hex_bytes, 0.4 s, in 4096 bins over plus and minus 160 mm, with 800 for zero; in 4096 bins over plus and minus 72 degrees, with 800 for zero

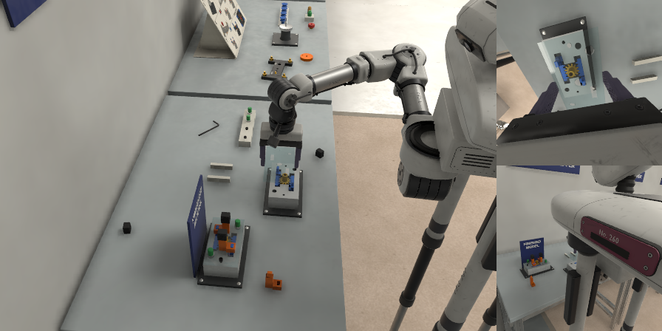R 91 839 1011, 0 100 0, -100 0 10, 84. Base. Camera 952, 0 64 76, 100 0 0

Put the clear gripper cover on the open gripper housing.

8337759017F67FA80A54E800800800
